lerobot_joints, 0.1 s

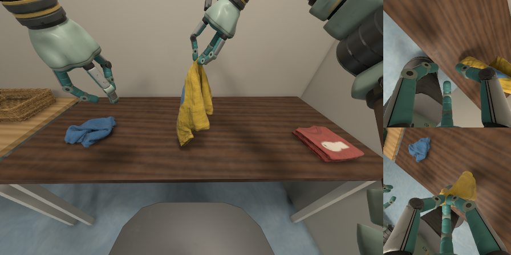R joints 125 18 -92 58 -83 105 -75, 567 -24 1194, 13 50 -86, 3 -87 -50, 1, tips 0 -12 145, 3 1 146, -8 3 144. L joints 136 47 -90 111 -107 124 17, 412 218 1148, 31 -3 -95, 94 -11 31, 40, tips 0 28 147, 24 -14 147, -25 -14 147. Torso joints 247. Base. Head 0 40. Camera 111 1 1292, 76 0 -65, 0 -100 0
{"right_j1.pos": 124.6, "right_j2.pos": 17.7, "right_j3.pos": -92.1, "right_j4.pos": 57.8, "right_j5.pos": -83.1, "right_j6.pos": 104.7, "right_j7.pos": -75.3, "right_grip.pos": 0, "right_thumb_x.pos": 0.0, "right_thumb_y.pos": -12.2, "right_thumb_z.pos": 144.9, "right_index_x.pos": 3.3, "right_index_y.pos": 1.3, "right_index_z.pos": 146.0, "right_middle_x.pos": -8.5, "right_middle_y.pos": 3.2, "right_middle_z.pos": 144.2, "left_j1.pos": 135.9, "left_j2.pos": 46.6, "left_j3.pos": -90.1, "left_j4.pos": 110.6, "left_j5.pos": -107.4, "left_j6.pos": 124.4, "left_j7.pos": 16.6, "left_grip.pos": 28, "left_thumb_x.pos": 0.0, "left_thumb_y.pos": 27.9, "left_thumb_z.pos": 146.6, "left_index_x.pos": 24.2, "left_index_y.pos": -14.2, "left_index_z.pos": 146.8, "left_middle_x.pos": -24.8, "left_middle_y.pos": -14.4, "left_middle_z.pos": 146.8, "t1.pos": 247.2, "forward.pos": 0.0, "left.pos": 0.0, "turn_left.pos": 0.0, "pan.pos": 0.0, "tilt.pos": 40.1}

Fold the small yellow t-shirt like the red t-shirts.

{"right_j1.pos": 124.6, "right_j2.pos": 17.7, "right_j3.pos": -92.1, "right_j4.pos": 57.8, "right_j5.pos": -83.1, "right_j6.pos": 104.7, "right_j7.pos": -75.4, "right_grip.pos": 26, "right_thumb_x.pos": 0.0, "right_thumb_y.pos": 15.8, "right_thumb_z.pos": 125.5, "right_index_x.pos": -31.6, "right_index_y.pos": -18.8, "right_index_z.pos": 109.0, "right_middle_x.pos": 24.2, "right_middle_y.pos": -14.3, "right_middle_z.pos": 114.3, "left_j1.pos": 131.9, "left_j2.pos": 55.0, "left_j3.pos": -92.0, "left_j4.pos": 112.1, "left_j5.pos": -106.1, "left_j6.pos": 121.1, "left_j7.pos": 4.5, "left_grip.pos": 29, "left_thumb_x.pos": 0.0, "left_thumb_y.pos": 28.1, "left_thumb_z.pos": 147.2, "left_index_x.pos": 24.7, "left_index_y.pos": -14.1, "left_index_z.pos": 146.9, "left_middle_x.pos": -25.4, "left_middle_y.pos": -14.2, "left_middle_z.pos": 146.8, "t1.pos": 247.2, "forward.pos": 0.1, "left.pos": -0.2, "turn_left.pos": 0.0, "pan.pos": 0.0, "tilt.pos": 40.1}
